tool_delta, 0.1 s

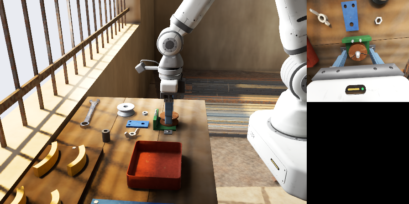R 44 420 849, 0 100 0, 10 0 99, 70. Camera 456, 0 41 91, 100 1 0

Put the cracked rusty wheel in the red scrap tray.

R500500513
